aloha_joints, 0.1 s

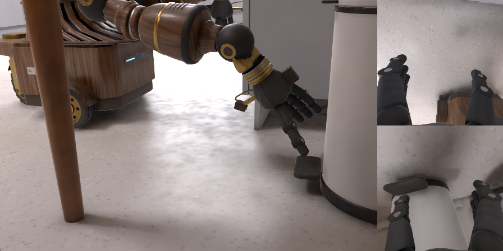R joints 18 13 61 32 -45 -103, 678 -324 95, 60 17 -78, -1 98 21, 126, tips 0 -75 145, 23 74 147, 0 74 147, -23 74 147. L joints -13 0 125 0 -112 90, 347 237 199, 0 0 -100, 0 -100 0, 126, tips 0 76 145, 23 -74 147, 0 -74 147, -23 -74 147. Torso joints 177. Camera 720 -1132 380, -33 88 -33, 94 34 -4
[-0.229, 0.001, 2.186, 0.001, -1.957, 1.572, 1.00, 0.000, 0.076, 0.145, 0.023, -0.074, 0.147, 0.000, -0.074, 0.147, -0.023, -0.074, 0.147, 0.322, 0.231, 1.061, 0.562, -0.791, -1.789, 1.00, 0.000, -0.075, 0.145, 0.023, 0.074, 0.147, 0.000, 0.074, 0.147, -0.023, 0.074, 0.147, 0.177]

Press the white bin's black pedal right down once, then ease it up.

[-0.229, 0.001, 2.186, 0.001, -1.957, 1.572, 1.00, 0.000, 0.076, 0.145, 0.023, -0.074, 0.147, 0.000, -0.074, 0.147, -0.023, -0.074, 0.147, 0.211, 0.285, 1.290, 0.563, -0.892, -1.697, 1.00, 0.000, -0.075, 0.145, 0.023, 0.074, 0.147, 0.000, 0.074, 0.147, -0.023, 0.074, 0.147, 0.177]
